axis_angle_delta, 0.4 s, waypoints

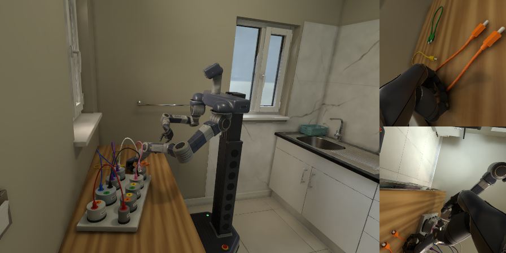R 348 -166 981, 60 58 -54, -69 72 0, 25, tips 15 20 124, 15 74 125, 7 44 74, -10 40 66, -21 39 59. L 574 0 818, 16 12 -98, -62 78 -1, 0, tips 17 -37 107, 19 -53 108, 7 -44 74, -10 -40 66, -22 -39 60. Base. Camera 604 1325 1504, -28 -92 -26, -96 27 6

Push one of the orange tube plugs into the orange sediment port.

right position: 0.0 -0.1 -0.1; rotation: 0.69 0.73 -0.02 0.1; gripper: 2.5; thumb: 0.0 0.0 0.0; index: 0.0 0.0 0.0; middle: 0.0 0.0 0.0; ring: 0.0 0.0 -0.1; little: 0.0 0.0 0.0
left position: 0.1 0.2 -0.2; rotation: 0.34 0.66 0.67 0.5; thumb: 0.4 -2.7 -2.1; index: 0.6 2.4 -2.0; middle: 0.0 0.0 -0.5; ring: 0.0 0.0 -0.4; little: 0.1 -0.1 -0.3
base: 0.0 0.0 0.0
